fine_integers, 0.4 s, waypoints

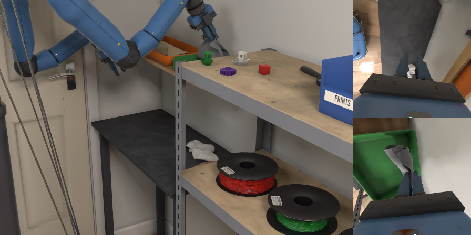R 697 -170 495, 55 0 -84, 84 0 55, 10. L 477 212 302, 42 0 -91, 91 1 42, 23. Base. Camera -367 -1725 899, 47 81 -36, 86 -50 0
69744,-16970,49548,18935,18896,5664,991,47671,21245,30197,19723,19866,4425,2272,0,0,0

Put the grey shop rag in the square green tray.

71997,-16966,47835,18923,18886,5682,811,47695,21254,30185,19724,19868,4421,2272,9,-1,0
